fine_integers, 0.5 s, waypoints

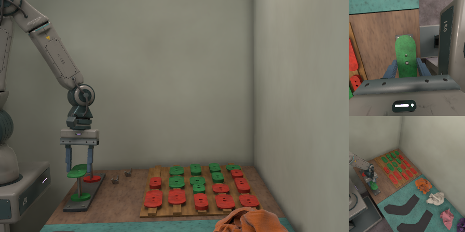R 313 28 108, -6 -17 -98, -100 1 6, 51. Base. Camera 621 -1321 478, -1 99 -16, 100 0 -3
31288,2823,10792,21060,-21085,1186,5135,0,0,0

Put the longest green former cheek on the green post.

31401,2877,9175,21060,-21083,1187,4163,0,0,0
